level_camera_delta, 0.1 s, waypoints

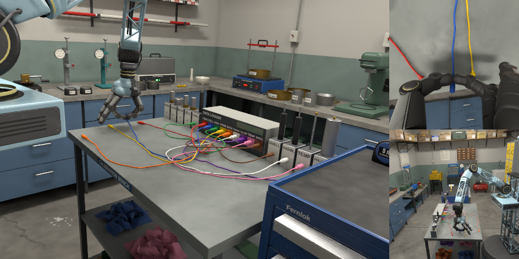R -278 350 1242, -6 100 -4, -87 -7 -48, 0, tips 0 -14 158, 30 107 171, 0 7 160, -30 100 174. Base. Camera 1242, 2 29 96, 100 -6 0

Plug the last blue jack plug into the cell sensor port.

R517481500499517502500t500503498i500498500m500494497r500499501 B500500500
